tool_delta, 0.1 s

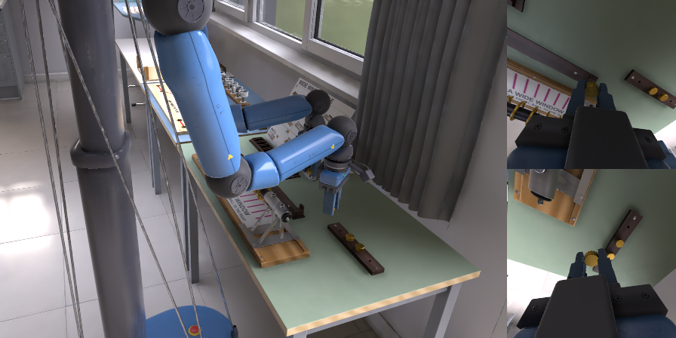R 234 626 989, 1 100 2, 51 -3 86, 24. L 207 631 1214, 2 100 3, 67 1 -74, 24. Base. Camera 781, 2 46 89, 100 -4 0

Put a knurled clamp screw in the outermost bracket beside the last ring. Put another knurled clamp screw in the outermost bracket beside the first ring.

R541490490500500454494 L508453493501501450493 B500500500
